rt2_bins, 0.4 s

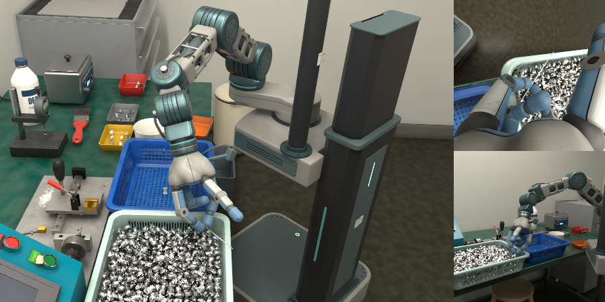R -96 551 848, -51 11 -85, 11 99 6, 0, tips 0 -5 156, 127 0 135, 0 13 158, 23 0 98. Camera -661 1126 1546, 56 -63 -53, -72 -69 6

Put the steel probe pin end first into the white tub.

0 137 124 162 134 109 141 255 128 128 128 128 128 128 128 128 128 128 128 128
